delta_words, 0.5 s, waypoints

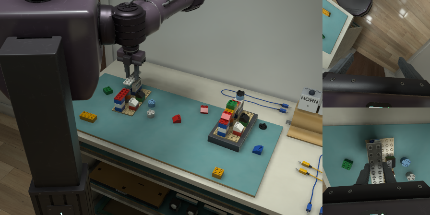R -117 876 1378, 0 100 0, 92 0 -40, 31. L -683 536 1321, 0 100 0, -100 0 -5, 110. Base. Camera 991, 0 60 80, 100 -1 0

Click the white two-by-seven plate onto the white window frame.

R down 12 near 1 tipaway 0 close 31 L left 1 up 1 tipaway 0 B500500500
